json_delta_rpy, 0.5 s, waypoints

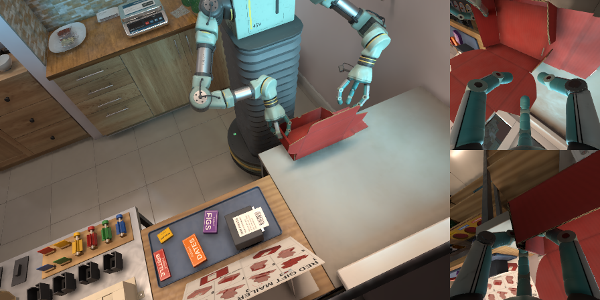R 469 -95 837, 56 5 -83, 66 58 48, 13, tips 0 -12 142, 19 11 145, -9 2 142. L 513 178 959, 34 -48 -81, -60 55 -58, 49, tips 0 33 146, 28 -16 147, -28 -16 147. Base. Camera 1108 -426 1802, -57 6 -82, 32 93 -16

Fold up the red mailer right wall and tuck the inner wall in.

{"right": {"position": {"x": -0.3, "y": 0.3, "z": 0.7}, "rotation": {"roll": -0.1, "pitch": 0.1, "yaw": 0.2}, "grip": 0.00, "thumb": {"thumb_x": 2.0, "thumb_y": 7.9, "thumb_z": -4.6}, "index": {"index_x": -30.1, "index_y": -21.1, "index_z": -26.1}, "middle": {"middle_x": 14.5, "middle_y": 6.5, "middle_z": -5.0}}, "left": {"position": {"x": 0.3, "y": -1.0, "z": -0.8}, "grip": 0.35, "thumb": {"thumb_x": 0.0, "thumb_y": 0.3, "thumb_z": 0.0}, "index": {"index_x": -0.2, "index_y": 0.0, "index_z": 0.0}, "middle": {"middle_x": -0.6, "middle_y": 0.0, "middle_z": 0.0}}, "base": {"forward": -0.1, "left": 0.0, "turn_left": 0.0}}
